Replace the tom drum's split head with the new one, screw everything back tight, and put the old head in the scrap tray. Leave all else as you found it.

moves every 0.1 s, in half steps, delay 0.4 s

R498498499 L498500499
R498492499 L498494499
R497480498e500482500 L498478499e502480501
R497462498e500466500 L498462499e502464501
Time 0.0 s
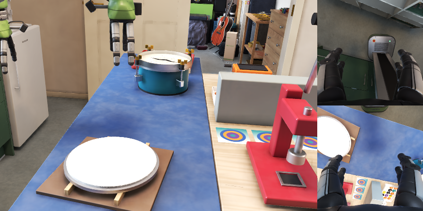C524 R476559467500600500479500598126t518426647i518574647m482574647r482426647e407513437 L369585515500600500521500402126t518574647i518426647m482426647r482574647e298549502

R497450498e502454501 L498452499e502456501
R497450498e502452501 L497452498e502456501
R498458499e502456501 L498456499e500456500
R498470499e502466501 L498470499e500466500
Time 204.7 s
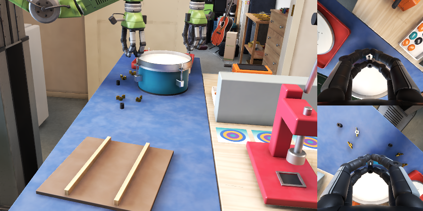C524 R477578544500600499446501584000t518495646i518508646m482513646r482487646e404538528 L537578582500600500553500415000t518506646i518493646m482487647r482513647e462507602

R497506501 L496504500
R498506499 L496506500
R498504499 L496506502
R499502502
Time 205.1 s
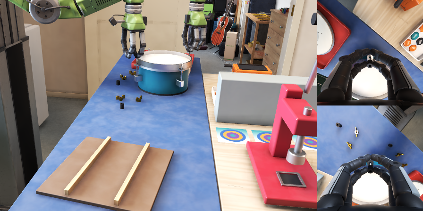C524 R477579544500600500446500584000t518495646i518508646m482513646r482487646e405539528 L536579582500600500553500415000t518506646i518493646m482487647r482513647e462508602

hold
hold
L496498500
hold
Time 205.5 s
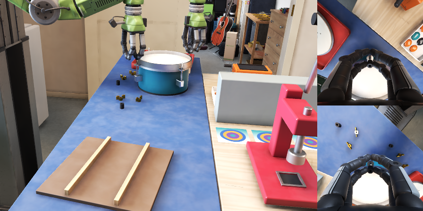C524 R477581544500600500446500584000t518495646i518508646m482514646r482487646e404539528 L536580582500600500553500415000t518506646i518493646m482487647r482513647e462509602

hold
hold
R497508501 L496508502499500502500
R497516501 L496516502
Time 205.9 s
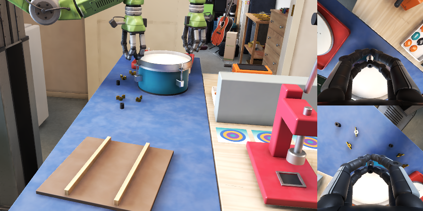C524 R477581544500600500446500584000t518495646i518508646m482513646r482487646e404540528 L536580582500600500553500415000t518506646i518493646m482487647r482513647e462509602

R498518499 L496520502i500504499
R497518501 L495520501498500499500i500504499
R496512500 L495510501i500504498
L495502501
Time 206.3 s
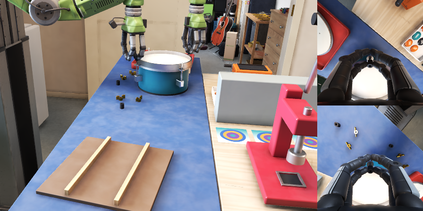C524 R477582544500600500446500584000t518495646i518508646m482513646r482487646e404540528 L536582582499600500553500415000t518506646i518493646m482487647r482513647e462509602

hold
R497498501
hold
Rt500498499i500500499m500497499r500503499 Lt500502499i500500499m500503498r500496498
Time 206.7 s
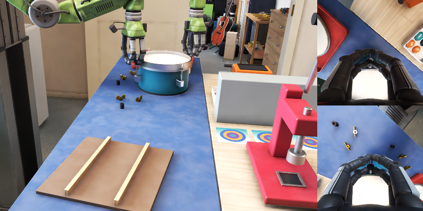C524 R477585544500600500446500584000t518495646i518508646m482513646r482487646e404542528 L536585582500600499553500415000t518506646i518493646m482487647r482514647e462510603

Rt500490500i500507500m500502500r500498500 Lt500509500i500492500m500497499r500501499
Rt500485500i500511500m500505500r500494500 Lt500513500i500488501m500494500r500505500
R497500501i500511501m500505501 L497498501i500488501m500494501r500505500
Li500493501
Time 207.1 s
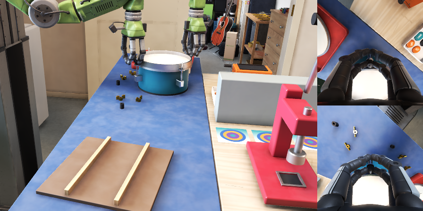C524 R477585544500600500446500584000t518495646i518508646m482513646r482487646e404542528 L536585582500600499553499415000t518506646i518493646m482488647r482514647e462510603

Ri500502500m500502500 Lm500498500
Li500500499
R497498501t500501501 L496496502i500501500
R497494501t500501500 L496486502
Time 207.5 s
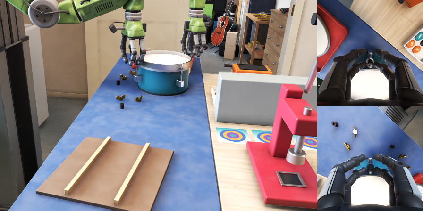C524 R477585544500600500446500584022t518481646i518518646m482518647r482482646e404542528 L536585582500600499553499415021t518519646i518482647m482482647r482518647e462510603

R497488501t500501500 L493472500500498500500
R497478501 L478458501503484499500
R497468498 L456452503503464499500
R492464490 L421468506500442500500
R486464477 L394488505500428500500i500499500
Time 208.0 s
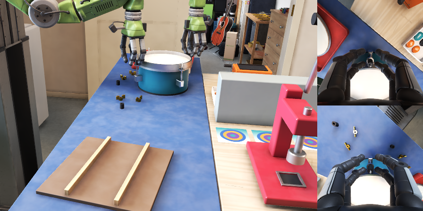C524 R477585544500600500446500584023t518481647i518519646m482519646r482481646e404542528 L536584583500600499554499416022t518519646i518481647m482481647r482519647e462510603

R477476460 L378500505501420503500
R473492448 L374500503501416503500
R476516448 L373502500501414503500
R479536454 L376502497500414504500
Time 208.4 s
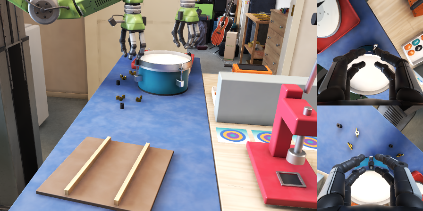C524 R476578543500600500446500584023t518481647i518519646m482519646r482481646e404539528 L525576583501600500577499437022t518520646i518482647m482481647r482519647e452516604

R482552464500502500500e474520493 L376504497500414504500
R485558467 L378508496500414504500
R484560472 L382522494500418504500
R485560475 L392540493500426504500
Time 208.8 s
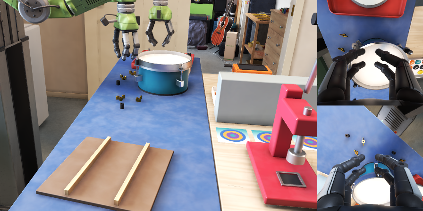C524 R471579532500600500446500584023t518481647i518519646m482519646r482481646e398538525 L498576584502600500600498494023t518520646i518481647m482481647r482519647e429529609

R487556478 L419570495501444505500
R491552480 L448594497502462504500
R494546487 L472598497501476503500
R497538493 L485588498499484502500
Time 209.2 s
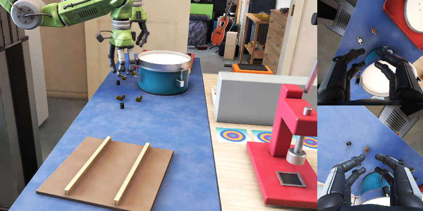C524 R468591525500600501447499585023t518481647i518519646m482519646r482481646e393543524 L473579582502600500585499553023t518520646i518481647m482481647r482519647e408538614

R497526498 L494564499498490499500
R496514500 L497540501
R497504501 L496518502498498499500
R497500501
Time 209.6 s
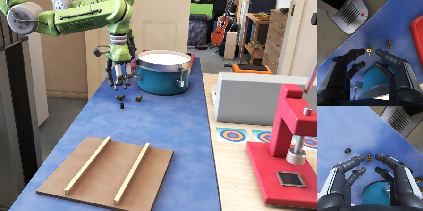C524 R467603522500600501447499585023t518481647i518519646m482519646r482481646e390547523 L463598581500600501568500573023t518520646i518481647m482481647r482519647e398549618

L497500501500500500500
hold
hold
hold
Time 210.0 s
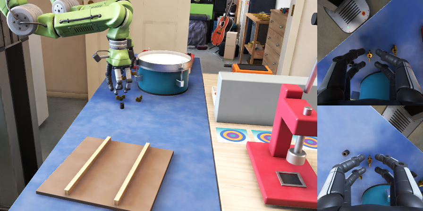C524 R466605521500600501447500585023t518481647i518519646m482519646r482481646e389549523 L463605581500600500565500576023t518520646i518481647m482481647r482519647e396552619

hold
R499506502 L498504499
R500512500 L499512497500502500500
R500518500499500502500 L499520497
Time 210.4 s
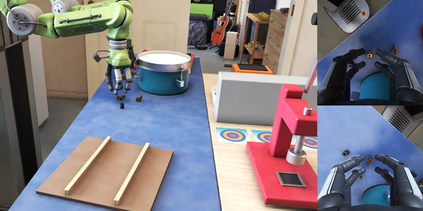C524 R466606521500600501447500585023t518481647i518519646m482519646r482481646e389549523 L463606581500600500565500576023t518520646i518481647m482481647r482519647e396552619

R500522500 L498524499498502499500
R499520502 L498520499
R497516501t500503500i500498500m500498500r500502500 L497516501t500498500i500503500m500503500r500497500
R497510501t500505500i500496500m500496500r500504500 L497510501t500496500i500506500m500505500r500494500
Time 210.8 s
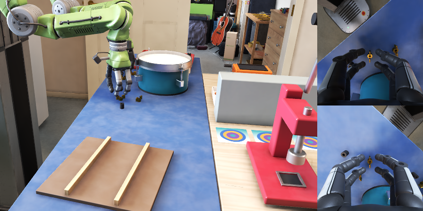C524 R467607521500600500447500585023t518481647i518519646m482519646r482481646e390549523 L463607581500600500566500575023t518520646i518481647m482481647r482519647e396552619

R497506501t500505500i500496500m500496500 L497506501t500496500
Rt500505500i500496500m500495500r500504500 Lt500496500i500506500m500505500r500494500
Rt500505500i500496500m500495500r500504500 Lt500496500i500506500m500505500r500494500
Rt500505500i500496500m500495500r500504500 Lt500496500i500506500m500505500r500494500
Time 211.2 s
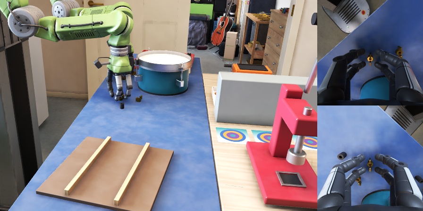C524 R467612521499600500447500585020t518483647i518518646m482518646r482482646e390550523 L463612581500600500567500575021t518518646i518482647m482482647r482518647e396553619

Rt500505500i500495500m500495500r500504500 Lt500496501i500506500m500505500r500494500
Rt500505500i500495500m500495500r500504500 Lt500496500i500506499m500505500r500494499
Rt500504500i500495500m500495500r500504500 Lt500495500m500503500r500499499
Rt500503500i500495500m500495500r500504500 Lt500495500m500500499
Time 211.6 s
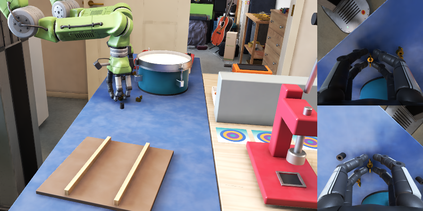C524 R467612521499600500447500585009t518489647i518514646m482513646r482487646e390550523 L463612580500600500567500575008t518513646i518489647m482488647r482511647e396554619

Ri500495500m500500499r500499500 Lt500499500m500503499r500496499
Rt500512493i500482491m500482490r500518491 Lt500498498i500506497m500507497r500492497
Rt500524485i500467477m500466477r500534478 Lt500498498
Rt500532476i500457463m500456464r500544465
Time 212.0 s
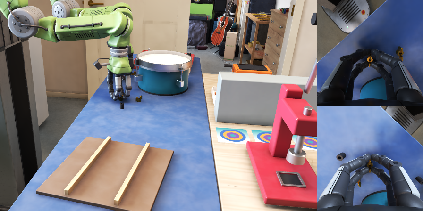C524 R467612521499600500447500585000t518494647i518509647m482508647r482490647e390550523 L463612580500600500567500575000t518508647i518494647m482491647r482509647e396554619

Ri500458465m500457465
Rr500542466 L500500500
Rt500530478
hold
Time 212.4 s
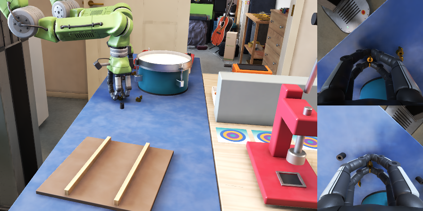C524 R467612521499600500447500585000t518496646i518506646m482506645r482492646e390550523 L463612580500600500567500575000t518508646i518495646m482491647r482508647e396554619

L499500502
hold
hold
R500490500 L497486501
R499476502498498499500 L497468501
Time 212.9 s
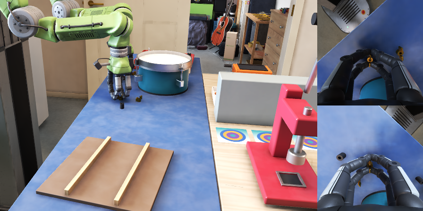C524 R467612521499600500447500585000t518497645i518506646m482506645r482493645e390550523 L463612580500600500567500575000t518508646i518495646m482491647r482507647e396554619

R499454502498490499500 L498442499500496500500
R501436503500476500500 L498418499502490501500
R508422507501452498500 L501402498502486501500
R512418514500428500500 L511394497500482500500
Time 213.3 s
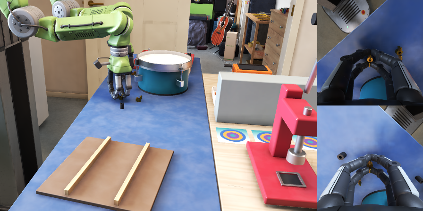C524 R467611521500600500447500585000t518497645i518506646m482506645r482493645e390550523 L463610580500600499567500575000t518508646i518495646m482491647r482507647e396554619

R518422520499412502500 L529400499500472500500
R522430525499406502500 L549414497502458501500
R525436529500404500500 L575442496502442501500i500504499
R523442531500402500500 L594470496500428500500
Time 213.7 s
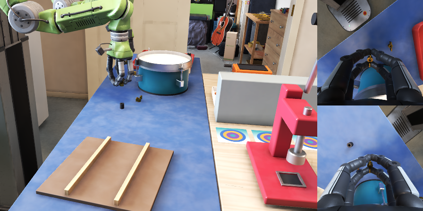C524 R468597522501600500427501568000t518497645i518506646m482506645r482493645e391546523 L463593580500600500561500580000t518508646i518495646m482491647r482507647e398550618

R522454532500402500500e526452507 L605488496500422500500
R523468535500404500500 L608494496500420500500i500504498
R522484537500406500500 L608496496499420497500
R518496539500406500500 L609498498499420497500t500498499
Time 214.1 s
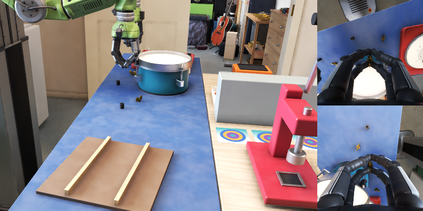C524 R473582528501600500400501505000t518497645i518506646m482506645r482493645e397538524 L476577580500600500529500596000t518508646i518495646m482491647r482507647e409541613

R514500539500412500500 L606496499499422497500
R513500536500422500500 L602496499500426496500
R509502531501432498500 L590498499500436496500
R507500527501442498500 L578500498499446495500
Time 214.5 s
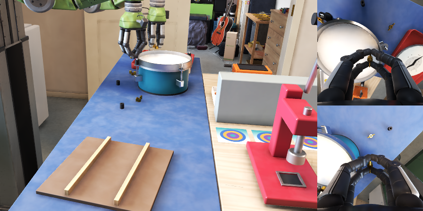C524 R478577536500600500422500438000t518497645i518506646m482506645r482493645e403529526 L500577579499600501470499595000t518508646i518495646m482491647r482507647e430539606

R503500523500454500500 L561502500499456495500
R501498517500466500500 L547502500498466496500
R500500512501478498500 L529500502499476497500
R500500507501486498500 L516500500499486497500
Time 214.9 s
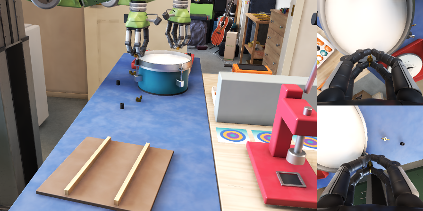C524 R481577543500600500468500405000t518497645i518506646m482506645r482493645e406527528 L521577578498600501427498568000t518508646i518495646m482491647r482507647e449532602

Re508516502 L507500500
R497498501
hold
hold
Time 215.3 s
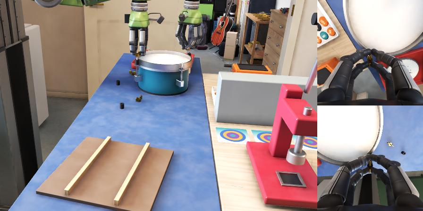C524 R482577546501600500490500400000t518497645i518506646m482506645r482493645e407526529 L531577579499600501413499549000t518508646i518495646m482491647r482507647e457523601

hold
hold
R499502502 L495504501
R499506502501500503500 L495508501
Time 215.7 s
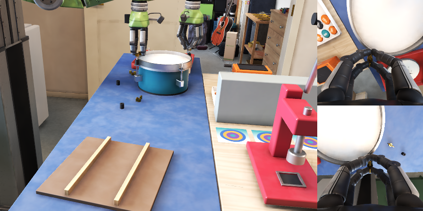C524 R482577546501600500492500400000t518497645i518506646m482506645r482493645e408528529 L532577578500600500413500549000t518508646i518495646m482491647r482507647e458524601

R497506501 L496506502
R497506501 L497504501498500499500
R497506501 L497504501
R497504501 L496504502
hold
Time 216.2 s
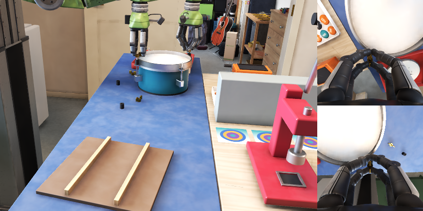C524 R483578547499600500492500400000t518497645i518506646m482506645r482493645e408528529 L531578578500600500413500549000t518508646i518495646m482491647r482507647e458525601

R497500501500508500500 L495502501500508500500
R497500498500548500500 L493502503500548500500
R496500495498592499500r500542467 L492502505500590500500
R494500494498612499500 L494502506500612500500
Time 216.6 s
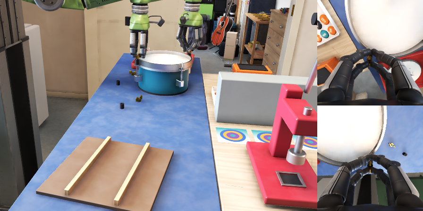C524 R482580547499600500492500400000t518497645i518506646m482506645r482493645e408528529 L532579579500600500413501549000t518508646i518495646m482491647r482507647e458525601

R493500496500616500500 L496502507502618501500
R492500498500616500500 L496502507502618501500
R492500498500616500500 L497502505500618500500
R491500499500616500500 L499502506500618500500
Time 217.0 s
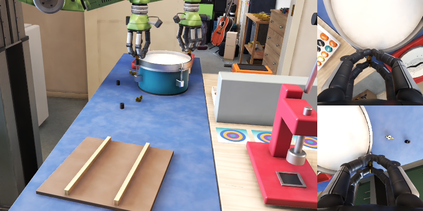C524 R482580546500600500449500414000t518497645i518506646m482506645r482493645e408530529 L531579579501600500442501582000t518508646i518495646m482492646r482508647e457526602

R492500502500616500500 L499502506502618501500
R492500502499616502500m500458466 L500502504502618501500
R492500502499616502500 L501502503500618500500
R492500505500616500500e502506501 L501502503500618500500e503494502
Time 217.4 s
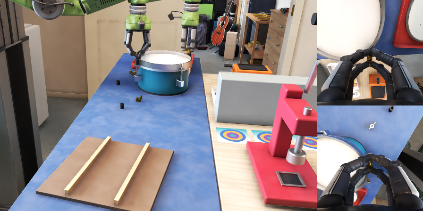C524 R481580545500600500401500484000t518497645i518506646m482506645r482493645e408535529 L531579581501600500525500597000t518508646i518496646m482492646r482508647e457525602

R494500506500618500500e502500501 L500502500502618501500
R494500506500616500500e503498502 L501502498502618501500e507488497
R497500505500616500500e505500503 L501502498500618500500
R499500506500618500500e506502501 L499502497500620500500e504494500
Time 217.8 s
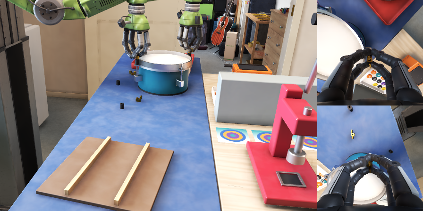C524 R480580546500600500424500565000t518497645i518506646m482506645r482493645e408540529 L532580581501600499590500543000t518508646i518496646m482492646r482508647e457524603

R499500506500616500500e508500502 L499502495501618498500
R500500504500616500500e508498502 L499502495501618498500e502496497
R501502505502616501500e508500502 L497502493502618501500
R502500504500618500500 L494502494502618501500
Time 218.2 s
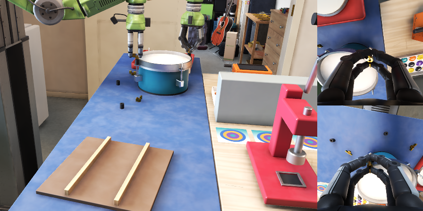C524 R479580547500600500501500600000t518497645i518506646m482506645r482493645e407540529 L534579581500600499591500458000t518508646i518496646m482492646r482509647e459522603

R503500502500610500500 L494502494500610500500
R499500502500568500500 L492502498500570500500
R497500501500524500500 L493502500500526500500
hold
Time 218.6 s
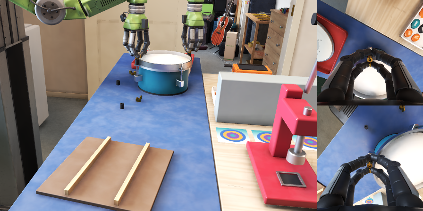C524 R480580548500600500577500563000t518497645i518506646m482506645r482493645e408540530 L534579580500600500526500404000t518508646i518495646m482492646r482508647e460520602

hold
L495502501
hold
hold
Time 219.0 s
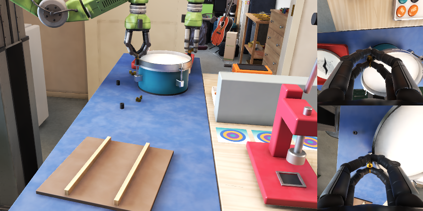C524 R481580549500600499596501527000t518497645i518506646m482506645r482493645e410542530 L534580579500600500485500401000t518508646i518495646m482492646r482508647e460519601

R494500499 L496500502
R490498497 L500500504
Re490486497 Le506482501
Rm500457465e495484497 Le504486500
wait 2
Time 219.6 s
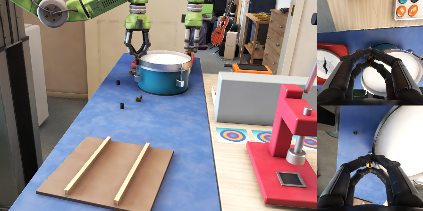C524 R480580548500600500596500527000t518497645i518506646m482506645r482493645e410542530 L534580579500600500485500401000t518508646i518495646m482492646r482508647e460518601

hold
R497500501 L495500501
R499502502i500459466m500457466r500540468 L493502500
Rt500521486i500468477m500467477r500532478 L493502500t500500499i500500499m500502499r500496498
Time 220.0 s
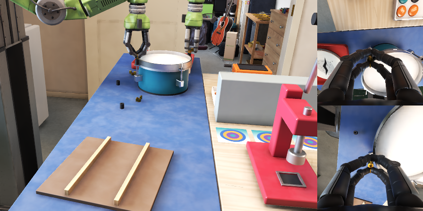C524 R480580548500600500596500527000t518497645i518506646m482507646r482494645e408540530 L534580579499600500485500401000t518508646i518495646m482493646r482508647e460517601

Rt500503496i500490493m500489493r500510494 Lt500505500i500493500m500496500r500503499
Rt500489501i500508500m500507500r500493501 Lt500507500i500489500m500493500r500507500
Rt500489501i500510501m500510501r500491501 Li500489501m500493500r500508500
Rt500491502m500511502r500490502 Li500492501
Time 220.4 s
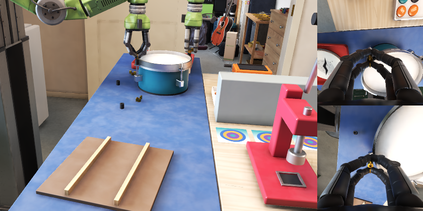C524 R480580548500600500596500527000t518497645i518506646m482506645r482493645e409540530 L534580579500600500485500401000t518508646i518495646m482492646r482508647e460517601

R500498500m500507502r500494502 Li500497500r500502500
Rm500502501r500499501 Li500500501
R500496500m500499500r500501500 L497496501i500501500
R497486501 L497486501
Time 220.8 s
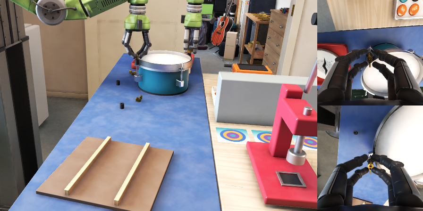C524 R480580549499600500596501527010t518487646i518512646m482513646r482487646e409540530 L534580579500600500485500401014t518515646i518485646m482486646r482515646e459518601

R497474501501496498500 L497476501500496500500
R491474499500466500500 L499474506500466500500
R487480499500432500500 L498480511500432500500
R486490496500408500500 L498488515500406500500
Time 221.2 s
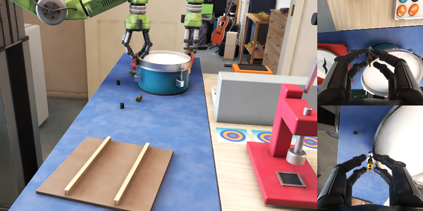C524 R480580548499600500596501527015t518484647i518515646m482517647r482484647e409540530 L534580579500600500485500401016t518515646i518484647m482484646r482516646e459518601

R485496493500394500500 L495494516500394500500
R487498490500388500500 L493498515500388500500
R490498489500388500500 L490500513500388500500
R493500489500386500500 L488500512500386500500
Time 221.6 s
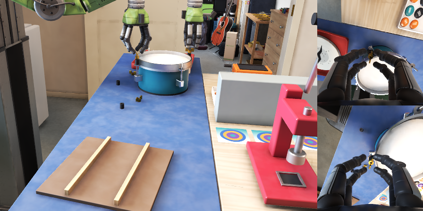C524 R479575548500600500582500558015t518484647i518515646m482516647r482484647e408536530 L534575581500600500519500402016t518516646i518484647m482484646r482516646e460517602

R496500488500386500500 L488498509500386500500
R500498488500388500500e502490497 L485498502500388500500
R505498489500386500500e507492500 L484500500500388500500
R506500490500390500500e510498499 L486500496499390502500e497510501
